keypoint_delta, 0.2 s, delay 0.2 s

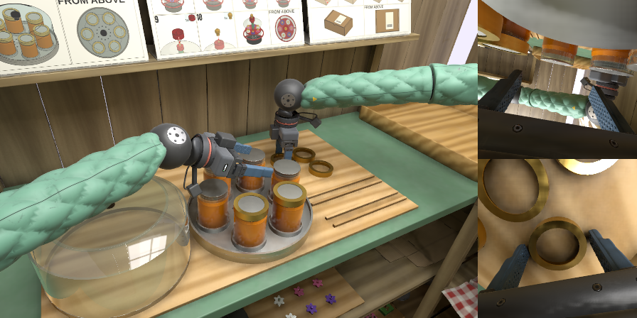R 149 535 845, 0 100 0, 12 0 -99, 83. L 49 395 615, 84 38 39, -42 0 91, 92. Base. Camera 559, 2 54 84, 100 -3 0

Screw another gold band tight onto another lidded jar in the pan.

R500498500502500474496500524 L500500500498499503502500495 B500500500
